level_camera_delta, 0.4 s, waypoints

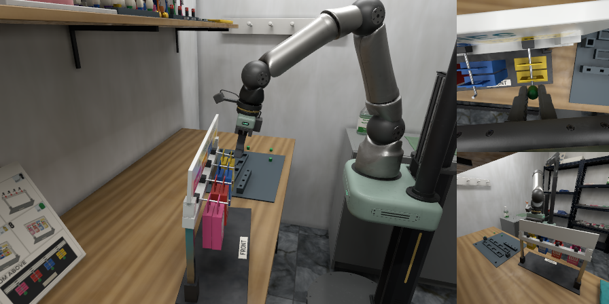R 33 330 800, -18 98 2, 10 0 100, 15. Base. Camera 573, 0 38 92, 100 -1 0

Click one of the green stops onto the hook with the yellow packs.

R498500502499500493485 B500500500
